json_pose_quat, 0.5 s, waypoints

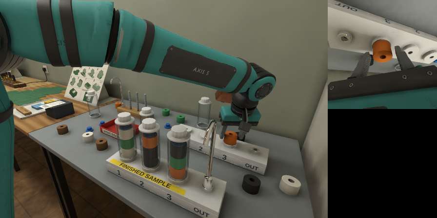R 647 -423 89, 31 13 -94, -40 92 0, 58. Camera 83 -430 396, 83 41 -37, 44 -90 -1
{"arm": {"position": [0.647, -0.423, 0.089], "rotation": [0.167, -0.201, 0.965, 0.035], "gripper": 0.058}}

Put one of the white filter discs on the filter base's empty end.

{"arm": {"position": [0.621, -0.473, 0.121], "rotation": [0.120, -0.144, 0.982, 0.017]}}
